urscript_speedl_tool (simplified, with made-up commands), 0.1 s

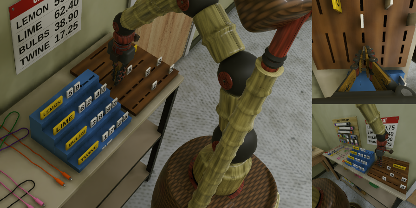R 56 1251 1161, 0 100 0, 82 0 -57, 5. Camera 1302, 13 76 64, 99 -17 0

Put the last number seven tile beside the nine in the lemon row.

speedl(in_tool([0.003, -0.003, -0.046, 0.00, 0.00, 0.00]), a=5)
rq_move(255)
